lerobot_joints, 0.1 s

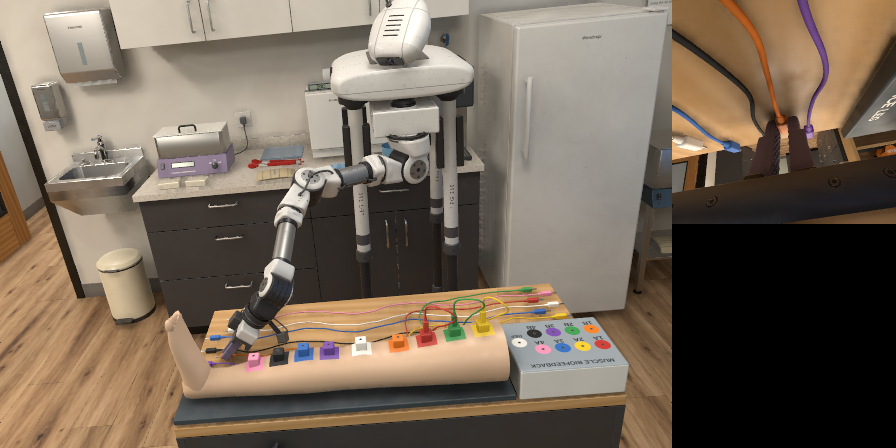R joints 63 97 -120 62 -112 69 -80, 762 -524 876, 0 -65 -76, 100 0 0, 11. Torso joints 663. Base. Camera 1872 -174 1712, -91 -4 -42, 0 100 -9
{"j1.pos": 62.8, "j2.pos": 97.4, "j3.pos": -120.5, "j4.pos": 62.3, "j5.pos": -111.9, "j6.pos": 68.7, "j7.pos": -79.9, "grip.pos": 10, "t1.pos": 663.4, "forward.pos": 0.0, "left.pos": 0.0, "turn_left.pos": 0.0}

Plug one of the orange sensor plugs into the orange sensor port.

{"j1.pos": 63.5, "j2.pos": 98.3, "j3.pos": -119.3, "j4.pos": 62.7, "j5.pos": -110.5, "j6.pos": 69.1, "j7.pos": -80.0, "grip.pos": 0, "t1.pos": 663.5, "forward.pos": 0.0, "left.pos": 0.0, "turn_left.pos": 0.0}
